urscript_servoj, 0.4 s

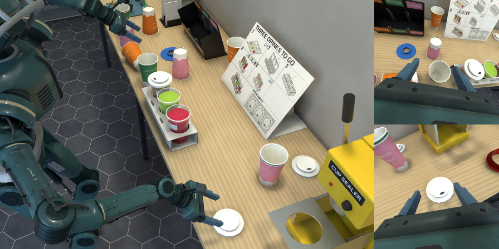R joints 71 64 -92 91 -148 36 66, 614 -394 932, 78 -7 -62, -9 -100 0, 83. L joints 68 102 -68 133 -119 46 45, 436 396 1091, 77 -1 -63, -1 -100 1, 84. Torso joints 435. Base. Camera 432 -986 1927, 11 70 -71, 99 -15 0
servoj([1.2451, 1.1185, -1.6079, 1.5957, -2.5793, 0.6233, 1.1534]) # right
rq_move(63) # right
servoj([1.1913, 1.7869, -1.1862, 2.3147, -2.0758, 0.8032, 0.7872]) # left
rq_move(61) # left
set_torso([0.435])
set_base([0.000, 0.000, 0.0000])

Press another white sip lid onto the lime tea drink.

servoj([1.1941, 0.9887, -1.6072, 1.3724, -2.5825, 0.5259, 1.1294]) # right
rq_move(70) # right
set_base([0.000, 0.000, 0.0001])
